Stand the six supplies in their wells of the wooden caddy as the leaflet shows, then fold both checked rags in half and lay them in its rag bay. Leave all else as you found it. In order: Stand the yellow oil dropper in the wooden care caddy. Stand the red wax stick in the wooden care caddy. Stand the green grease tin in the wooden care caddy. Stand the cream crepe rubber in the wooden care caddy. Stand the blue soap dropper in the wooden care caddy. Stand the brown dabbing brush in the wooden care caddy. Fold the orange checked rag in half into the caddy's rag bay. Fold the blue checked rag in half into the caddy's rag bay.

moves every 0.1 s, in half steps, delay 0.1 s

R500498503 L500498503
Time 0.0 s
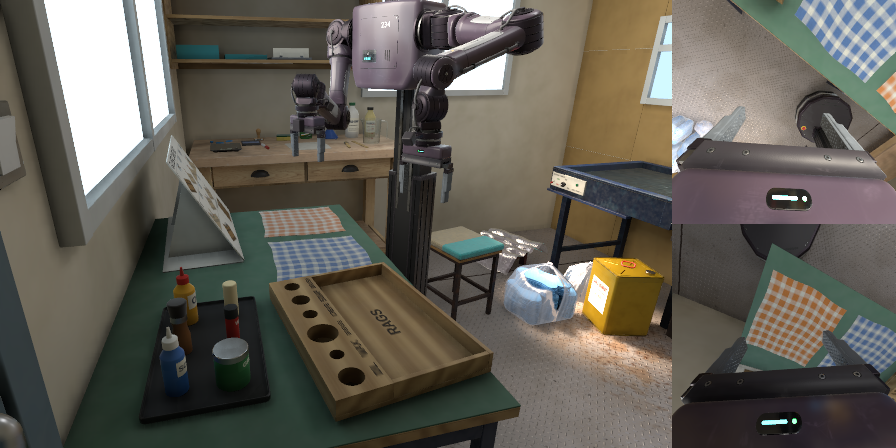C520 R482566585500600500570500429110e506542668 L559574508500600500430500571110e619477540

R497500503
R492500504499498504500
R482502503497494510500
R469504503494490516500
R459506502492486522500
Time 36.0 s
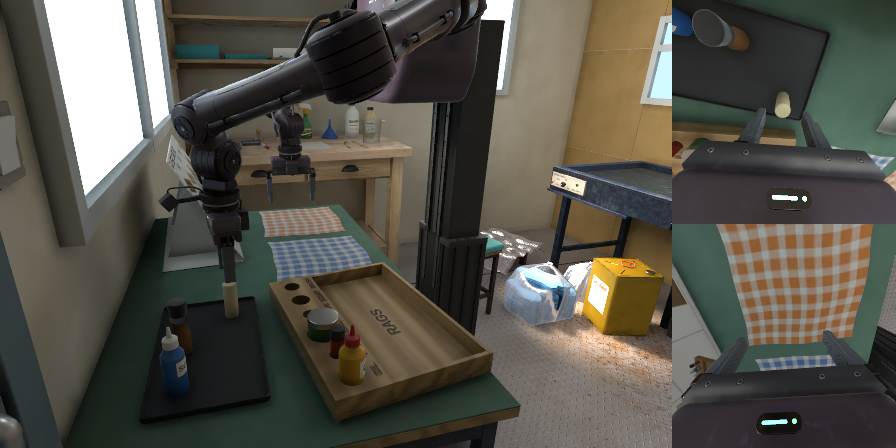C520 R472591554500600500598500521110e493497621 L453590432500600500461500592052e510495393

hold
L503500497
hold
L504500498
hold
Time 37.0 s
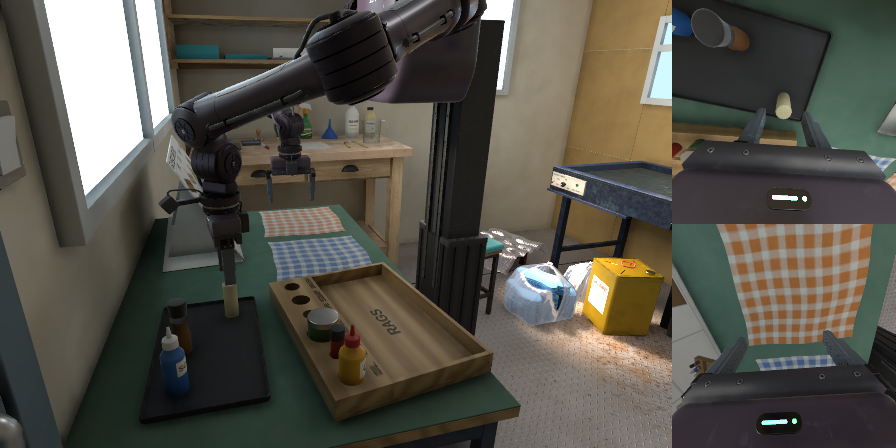C520 R472591554500600500598500521110e493498621 L454594432500600500461500592052e509497394

L501546498
L501526498
hold
hold
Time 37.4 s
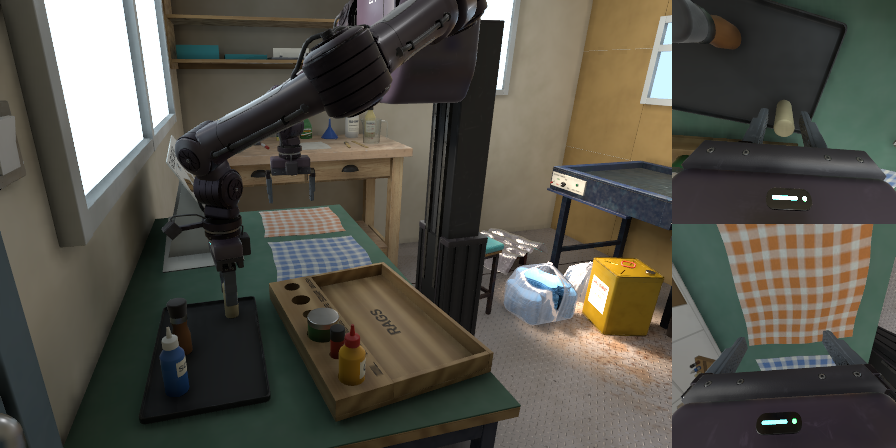C520 R472591554500600500598500521110e493497621 L453602432500600500461500592030e509500395

hold
hold
hold
L510470498
L524444494
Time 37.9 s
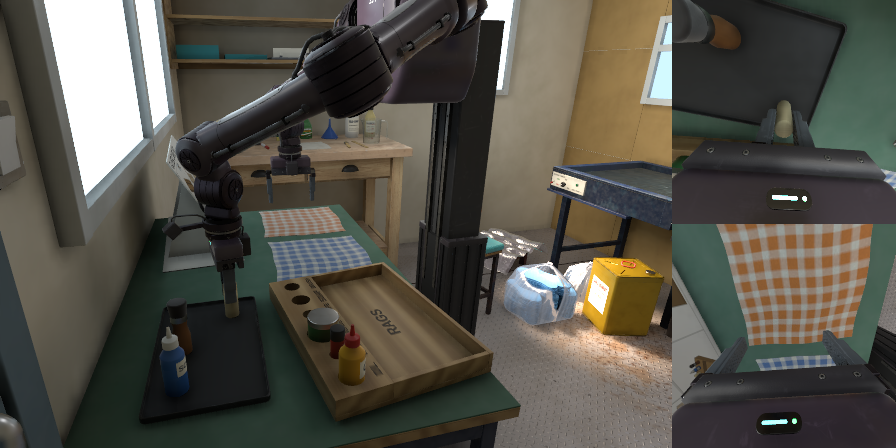C520 R472591554500600500598500521110e493498621 L454602432500600500462500592023e510499394

L554444483
L584460472
L601474465e577472450
L605484466
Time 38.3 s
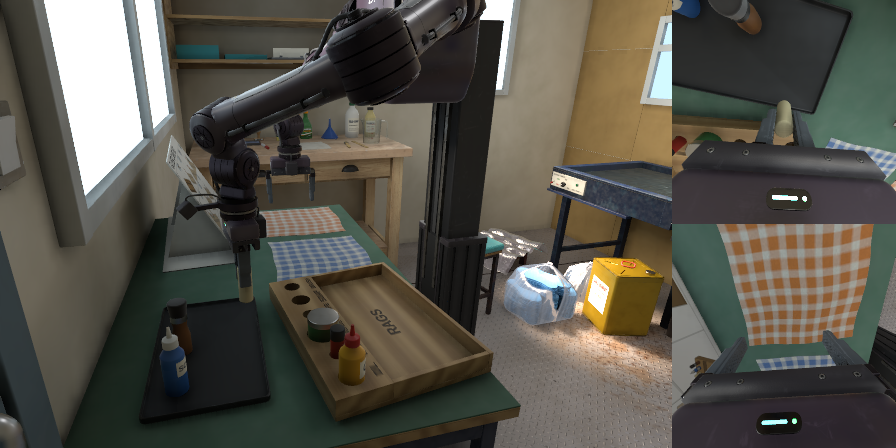C520 R472591554500600500598500521110e493497621 L467591427499600500461500592023e524493384

L604488467
L600490469
L575500477
L546512486
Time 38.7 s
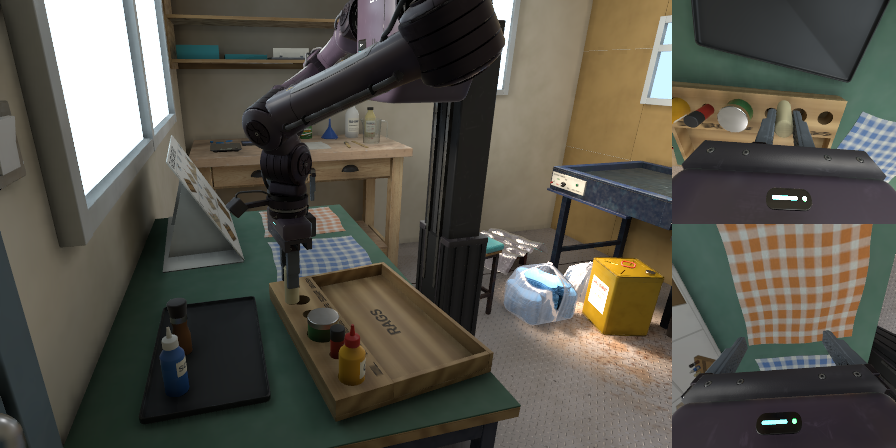C520 R472591554500600500598500521110e493497621 L489589420500600500461500592023e542488377

L521512494
hold
hold
hold
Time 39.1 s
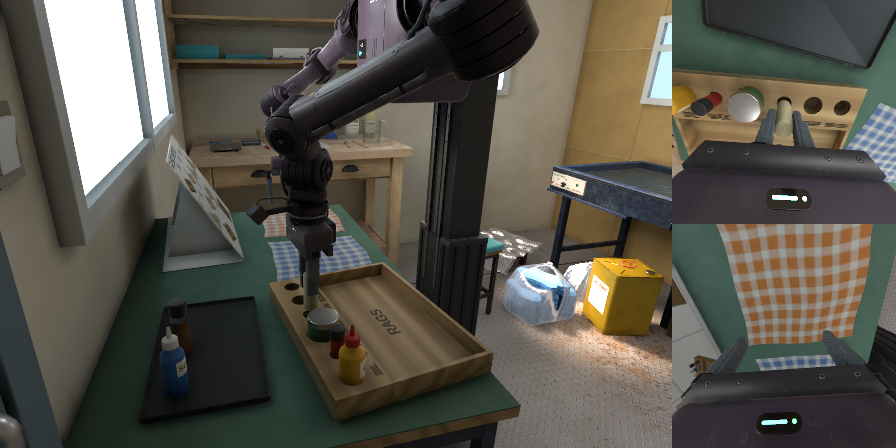C520 R472591554500600500598500521110e493498621 L492591419500600500461500592023e544488377

hold
hold
L503500500
L502506501
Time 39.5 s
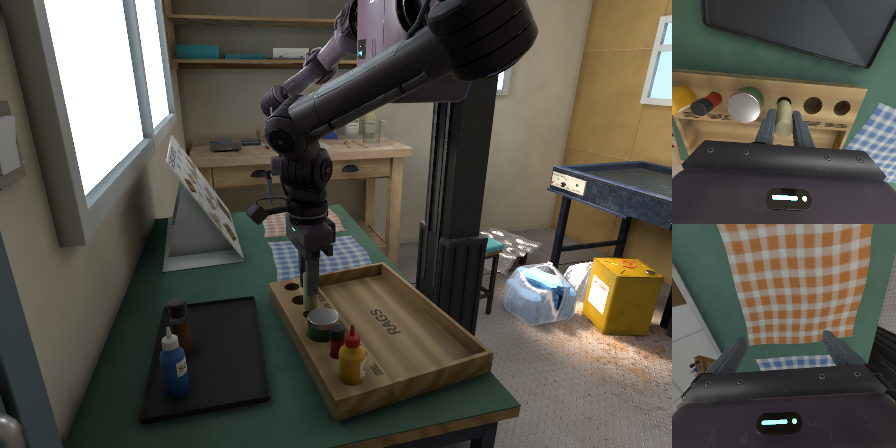C520 R472591554500600500598500521110e493497621 L493591419500600500461500592023e544488377

L502510501
L502510501
L502510501
L502510501
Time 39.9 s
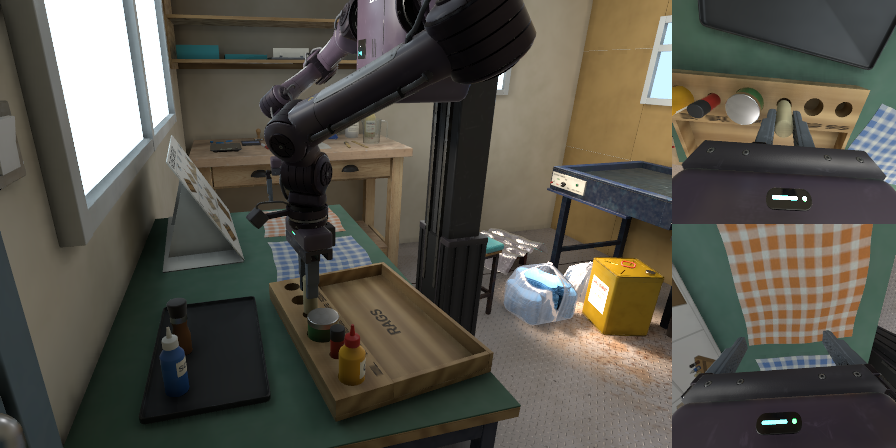C520 R472591554500600500598500521110e493497621 L492593419500600500461500592023e543489377

L502508501
L502508501
L502510501
L502510501
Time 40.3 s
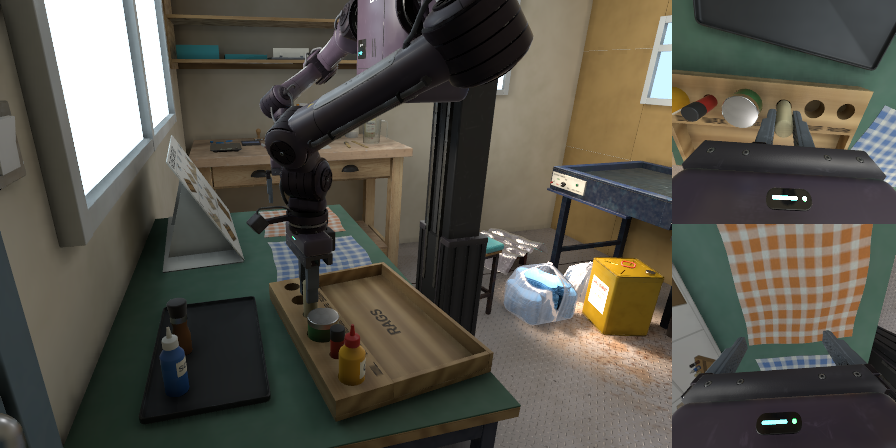C520 R472591554500600500598500521110e493497621 L492595419500600500461500592023e542490377

L502508501
L503508500
L503510500
L503510500
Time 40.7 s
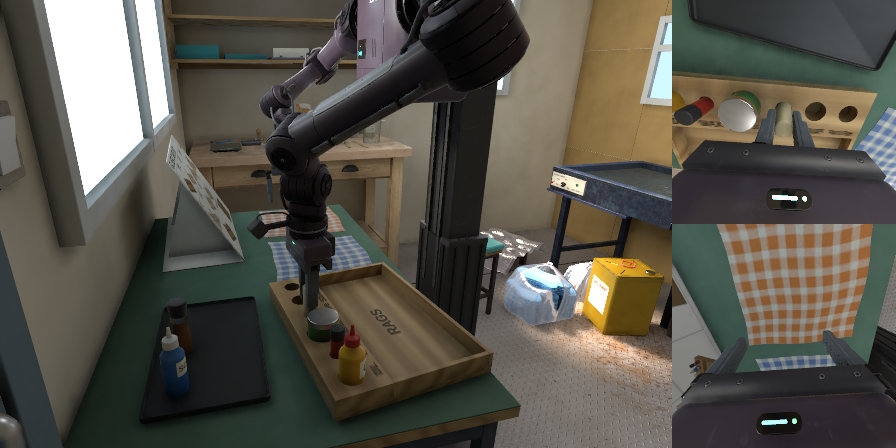C520 R472591554500600500598500521110e493497621 L492598419500600500462500592023e542491378

L502508501
L502508501
L502508501500500500515
hold
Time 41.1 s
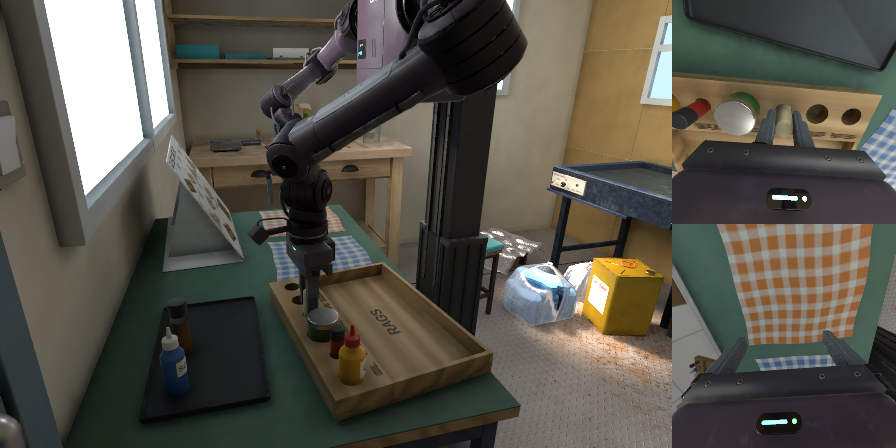C520 R472591554500600500598500521110e493497621 L492600419500600500461500592023e541492378

hold
hold
hold
hold
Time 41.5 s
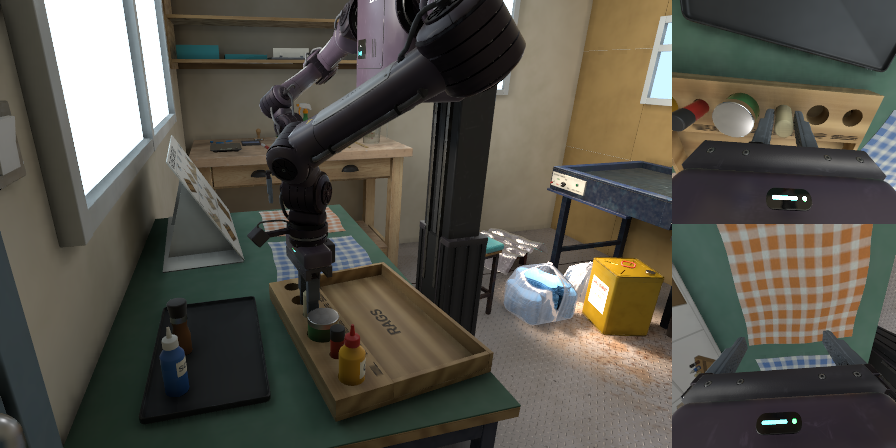C520 R472591554500600500598500521110e493497621 L492600419500600500461500592038e541492378

hold
hold
L503468500
L498438496
L477432481e498470493
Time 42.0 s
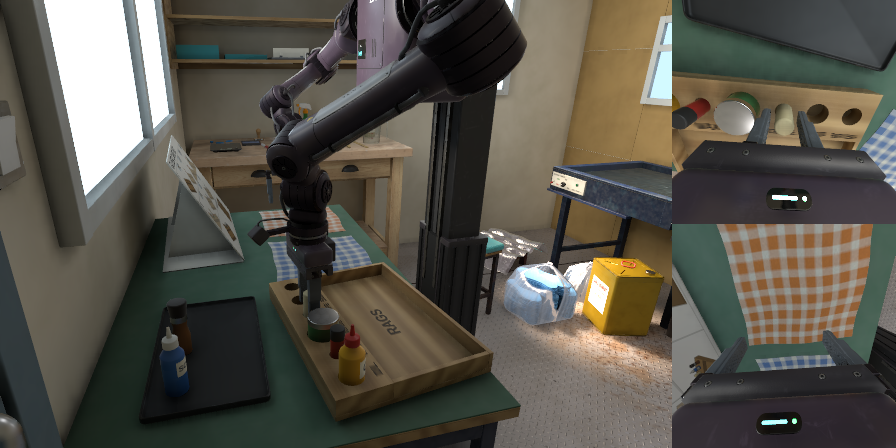C520 R472591554500600500598500521110e493497621 L492596419500600500461500592038e543489377

L456440462500500500522
L434460444
L422480434
L416488432
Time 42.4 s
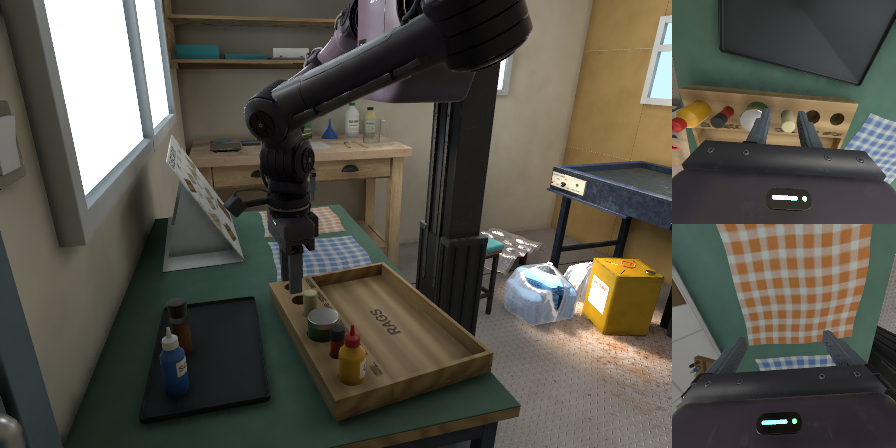C520 R472591554500600500598500521110e493498621 L481585409500600500461500592043e539486377

L416486432
L418486433
L418486433e436494519
L419486434
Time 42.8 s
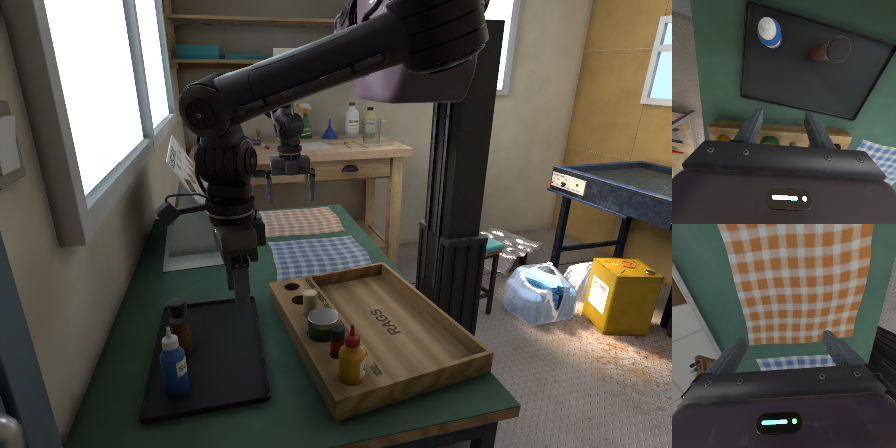C520 R472591554500600500598500521110e493497621 L462582394500600501461499592060e527486380

L421486436
L439492448
L460496464
L481498482
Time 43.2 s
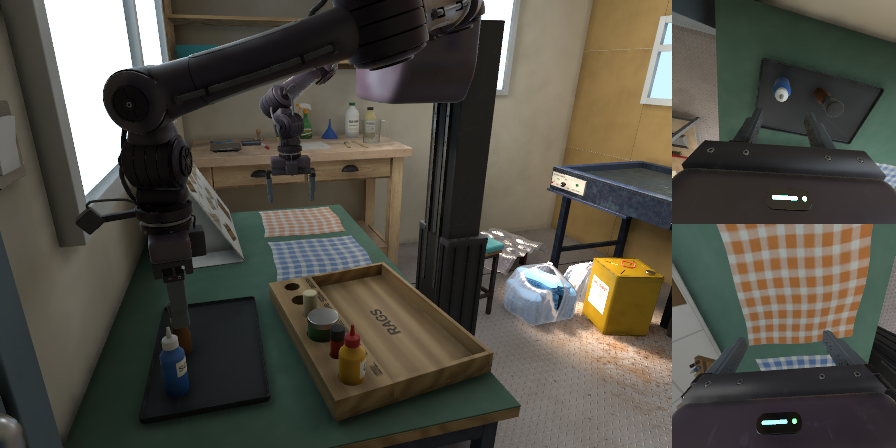C520 R472591554500600500598500521110e493497621 L446580381500600501461499592060e515485386

hold
hold
hold
hold
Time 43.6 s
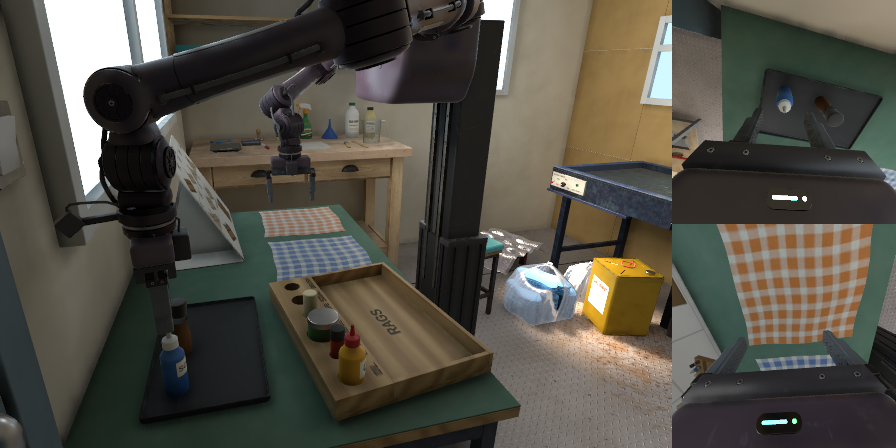C520 R472591554500600500598500521110e493497621 L445580380500600500461500592060e514486387

hold
L502518501
L502538501
L503552503
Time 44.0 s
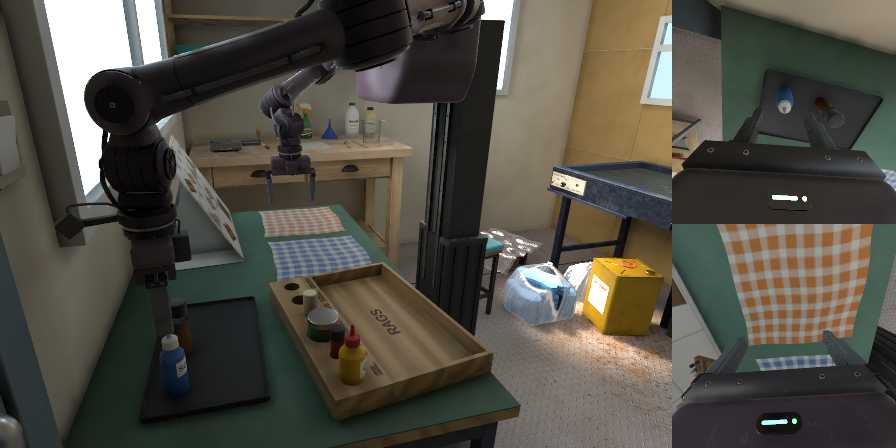C520 R472591554500600500598500521110e493497621 L445583380500600500461500592060e513488388

L500554503
L502556504
L503554503500500500462
L502546501
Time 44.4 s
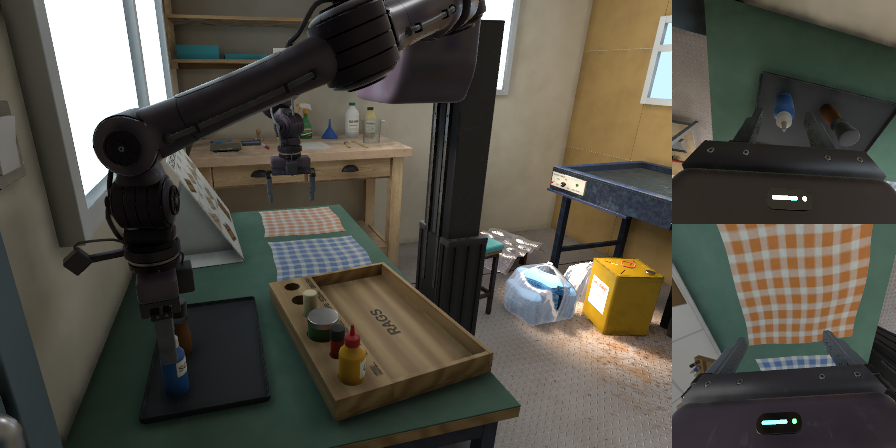C520 R472591554500600500598500521110e493497621 L444596380500600500461500592060e509494392

L502534501
L503516503
hold
hold
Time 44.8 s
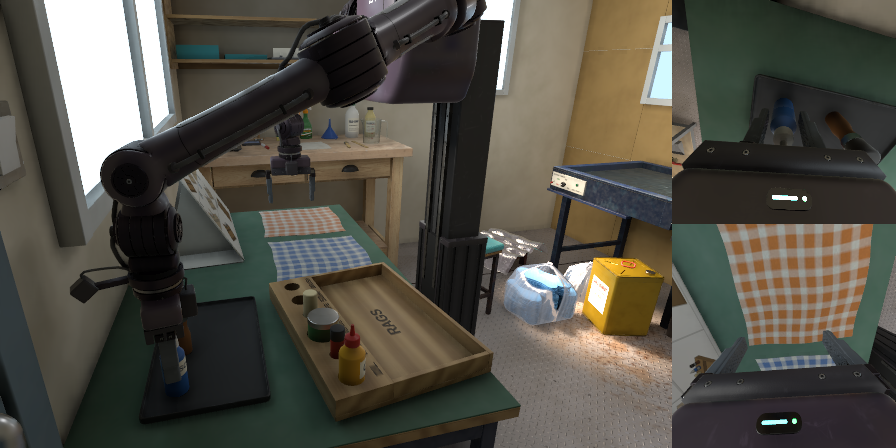C520 R472591554500600500598500521110e493497621 L444602380500600500461500592033e508496395

L503498500
hold
hold
L503498503
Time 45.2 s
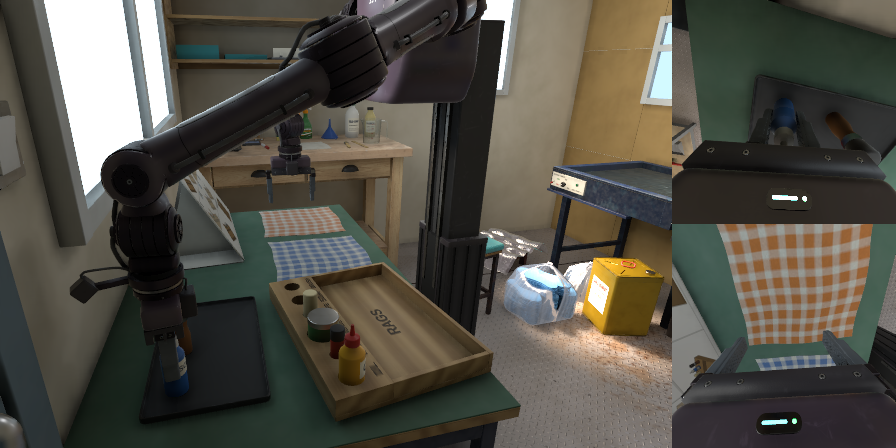C520 R472591554500600500598500521110e493497621 L444602380500600500461500592033e507497395

hold
L508484506
L515460516
L533454536
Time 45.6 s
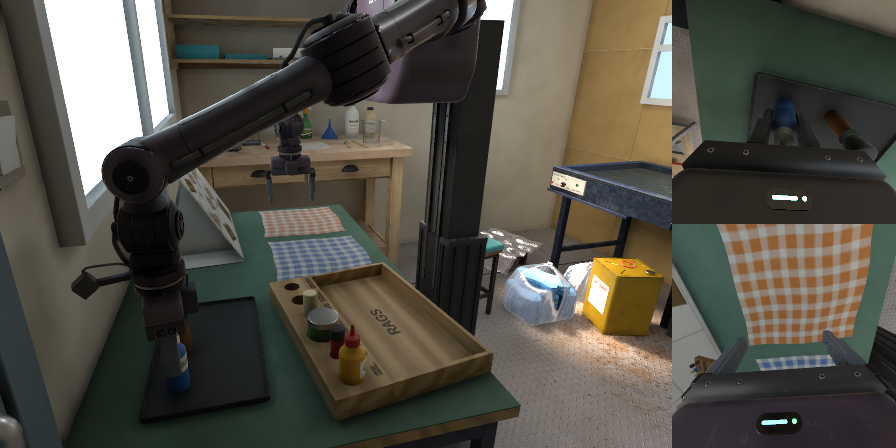C520 R472591554500600500598500521110e493497621 L445599382500600500461500592033e511495392

L556466563e555478457
L570480578
L572484585
L571486586
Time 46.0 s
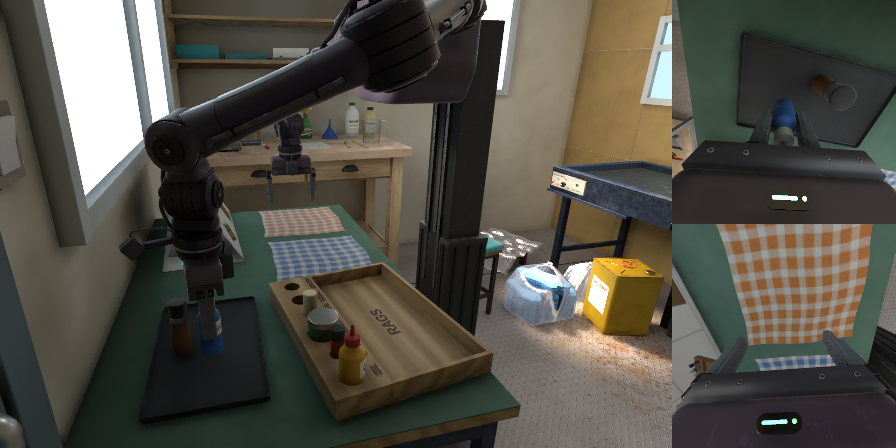C520 R472591554500600500598500521110e493497621 L459593397500600500461500592033e524491383

L569486585
L571486584500502500500
L572486582
L572486582e514498496
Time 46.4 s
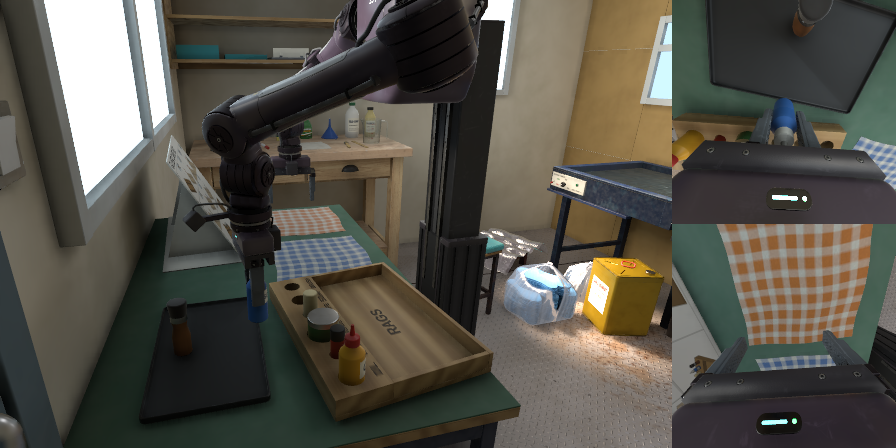C520 R472591554500600500598500521110e493498621 L474590416499600499462500593033e532491380

L569486582
L560494569
L541510548
L522514527
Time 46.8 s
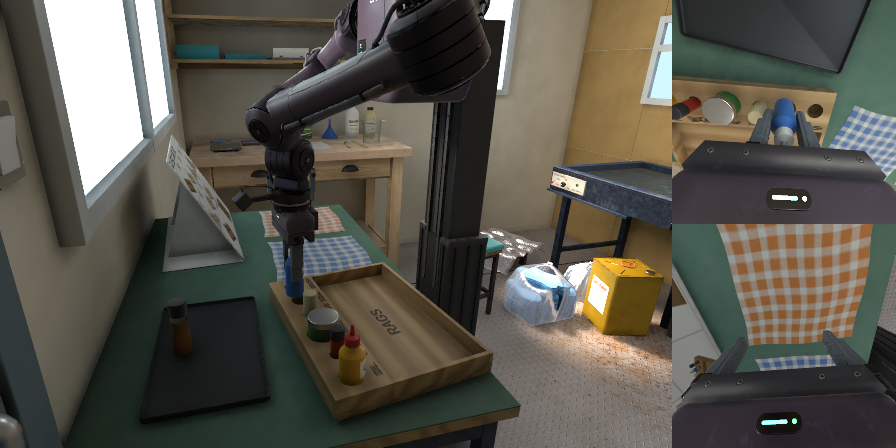C520 R472591554500600500598500521110e493497621 L486590431500600499462500592033e533493380

hold
hold
hold
hold
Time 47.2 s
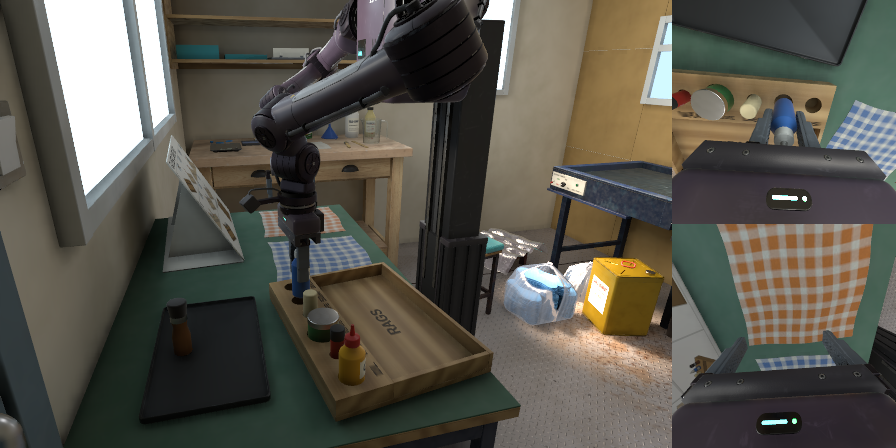C520 R472591554500600500598500521110e493497621 L487591432500600500462500593033e533493381

L503502500
L501506498
L501510498
L500510500
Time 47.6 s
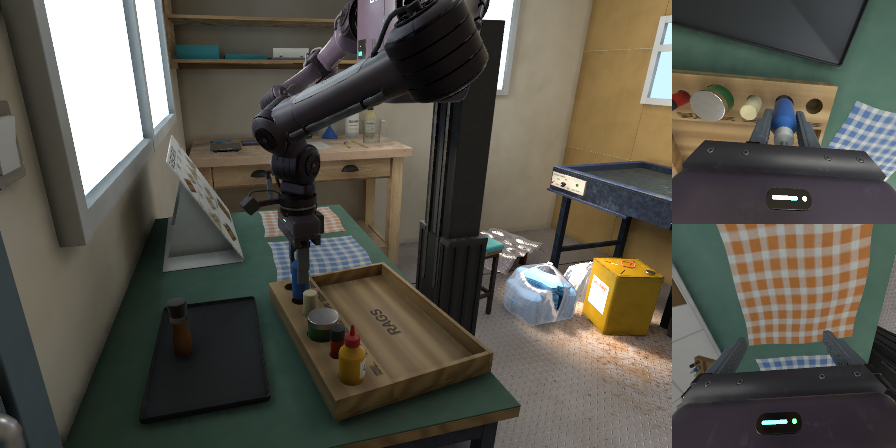C520 R472591554500600500598500521110e493497621 L487592432500600500462500593033e533494381

L502510501
L503508500
L503508500
L503508500
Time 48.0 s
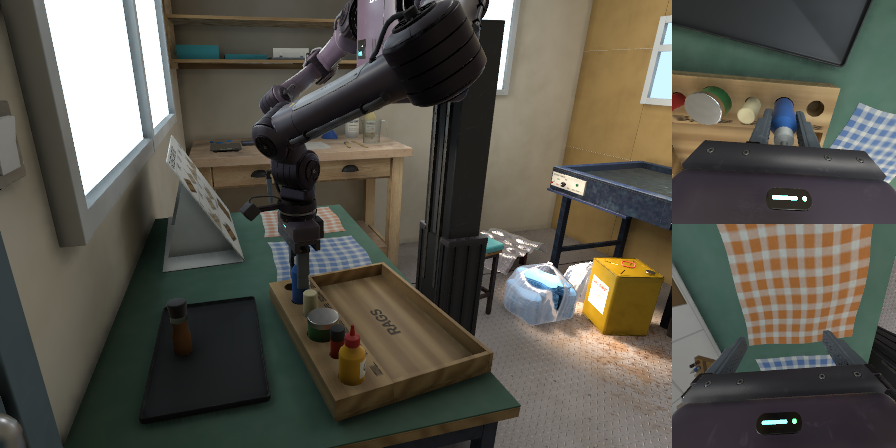C520 R472591554500600500598500521110e493497621 L487594432500600500462500593033e533495381

L502510501
L500510500
L501508498
L503508500
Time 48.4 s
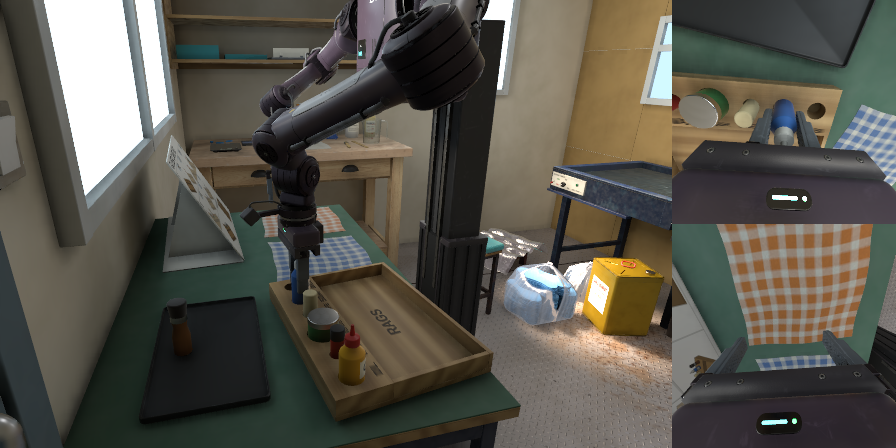C520 R472591554500600500598500521110e493497621 L487597432500600500462500593033e532496382

L503510500
L503510500
L503508500
L503508500
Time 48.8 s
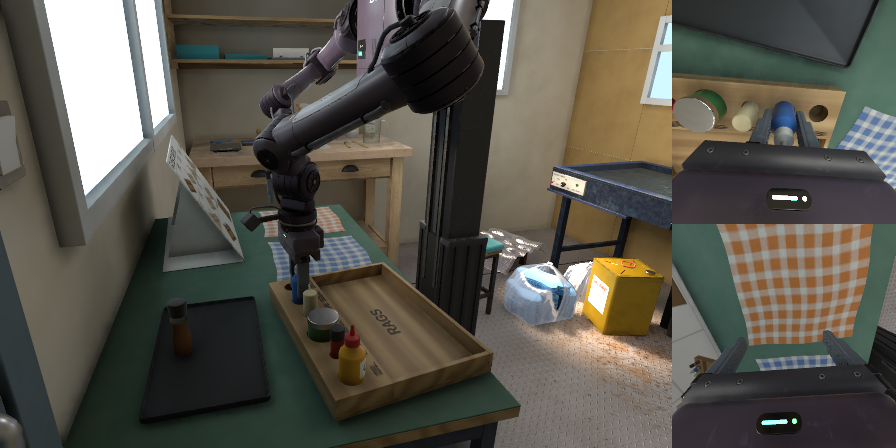C520 R472591554500600500598500521110e493497621 L487599431500600500462500593033e532497382

L502508501500500500513
L502504501
hold
hold
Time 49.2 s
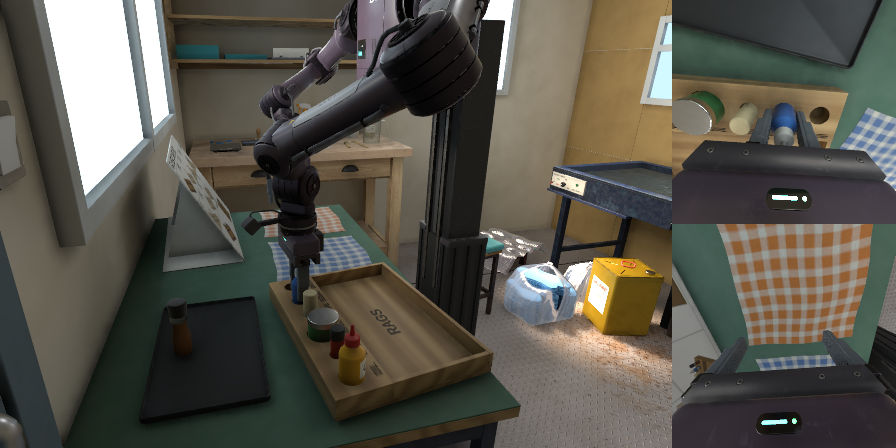C520 R472591554500600500598500521110e493497621 L487600432500600500462500593037e532497382

hold
hold
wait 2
L494472495
L479448488500500500510
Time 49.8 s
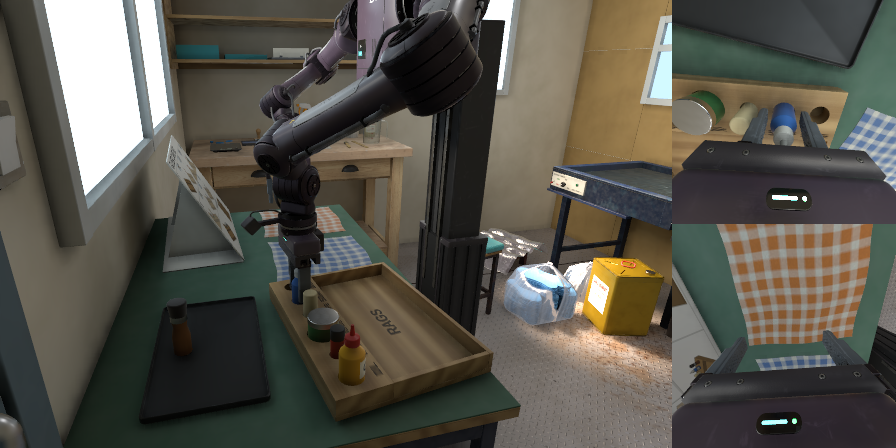C520 R472591554500600500598500521110e493497621 L487600431500600500462500593046e532496382

L449450470e480474496
L424466454
L411476448
L409480446
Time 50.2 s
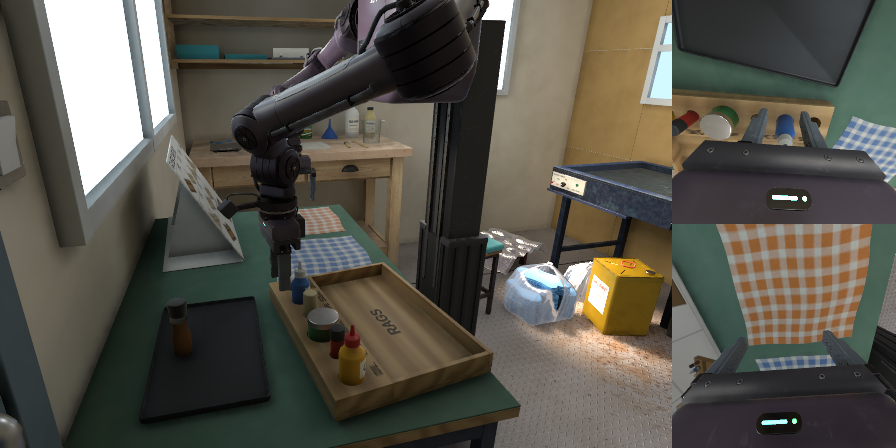C520 R472591554500600500598500521110e493498621 L474590424500600500462500593055e526492382

L408480445
L409480446
L411478448e441488529
L416480450e437486534
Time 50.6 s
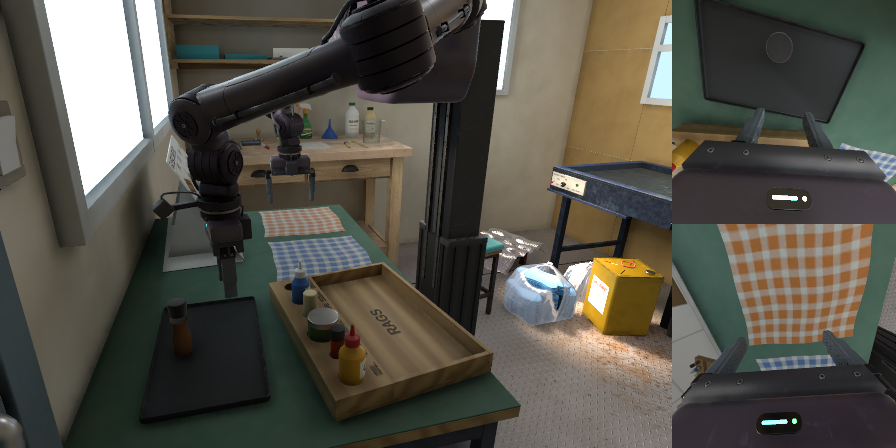C520 R472591554500600500598500521110e493497621 L453586412500600500462500593056e515491387

L431486460
L452492473
L478496486500498503500
hold
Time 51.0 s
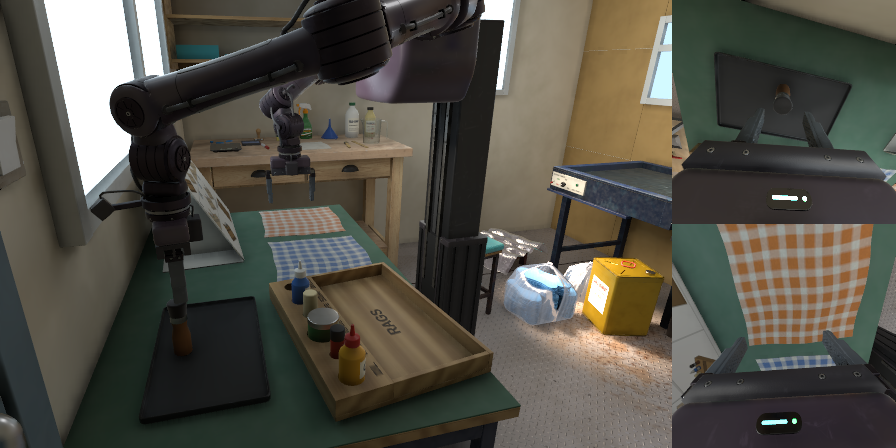C520 R472591554500600500598500521110e493497621 L439584404500600500462500593056e508489392

L504498498
L503498500500500500500
hold
hold
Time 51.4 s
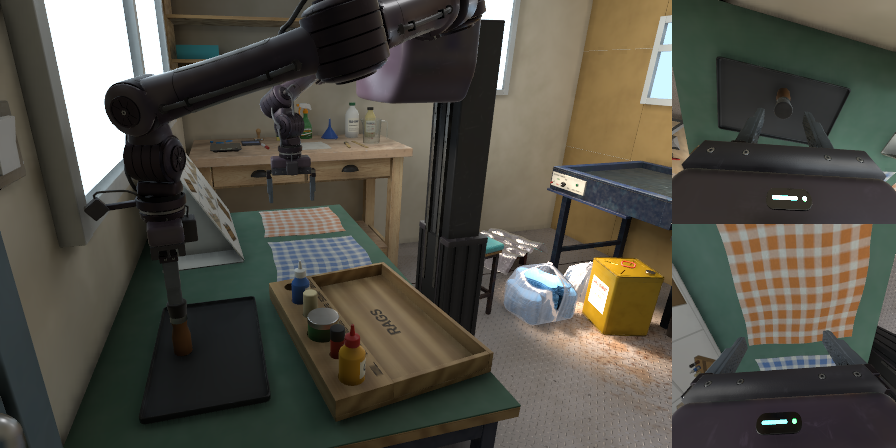C520 R472591554500600500598500521110e493497621 L439584404500600500461500592056e508490392

L503522500
L503546500
L504560498
L503564500500500500462
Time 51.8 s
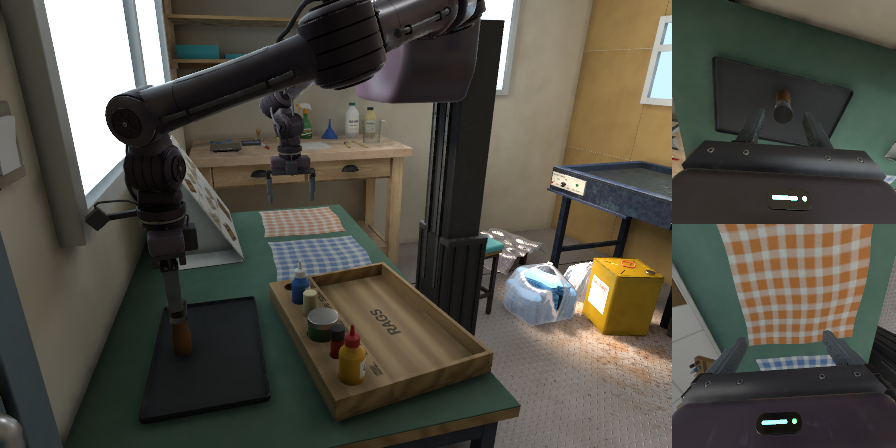C520 R472591554500600500598500521110e493497621 L439591404500600500461500592056e506493395

L503556500
L503542500499500502500
L503522500
L503506500
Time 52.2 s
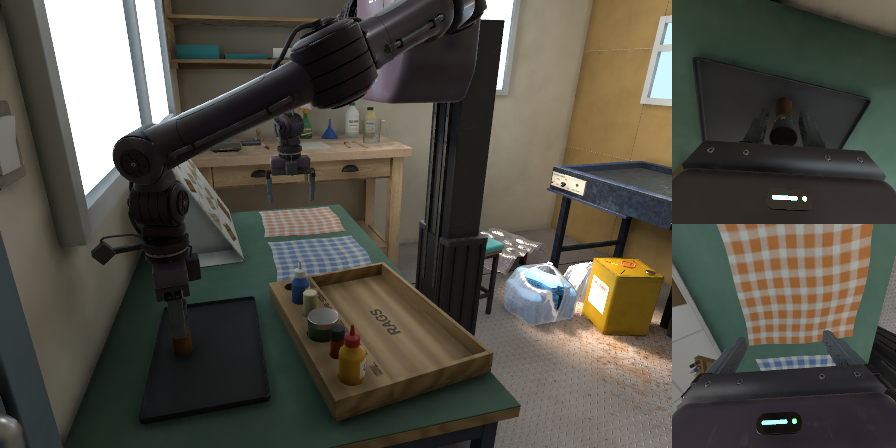C520 R472591554500600500598500521110e493497621 L439602403500600500461500592030e505498398

hold
hold
hold
hold
L509472505
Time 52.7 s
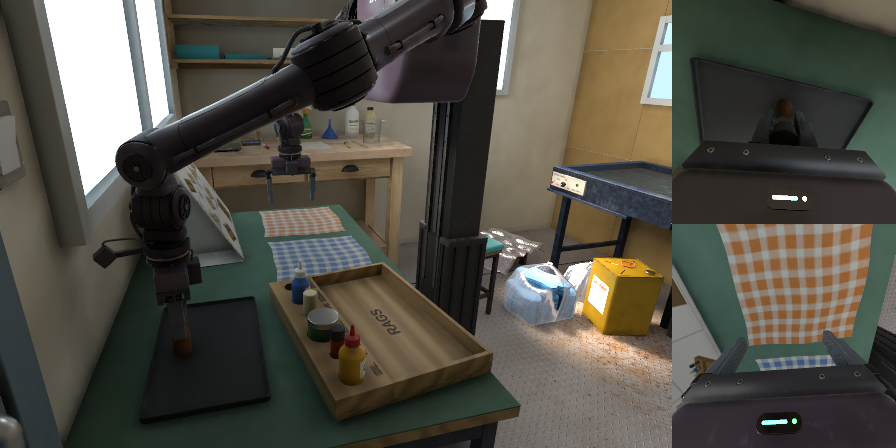C520 R472591554500600500598500521110e493497621 L439602403500600500461500592029e505498398

L518444513
L538436532e530470462
L561446555
L574456568
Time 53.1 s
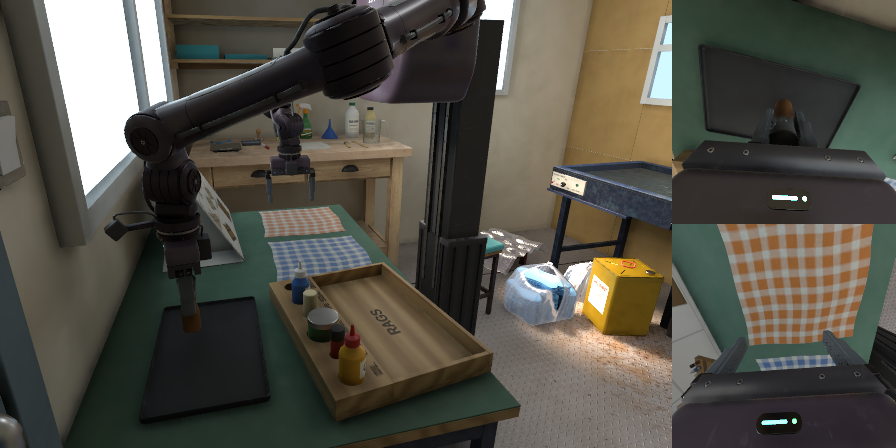C520 R472591554500600500598500521110e493497621 L446590411499600500461500592029e512493390

L577462573
L577466573
L575470572e513484488
L575470572e505478491
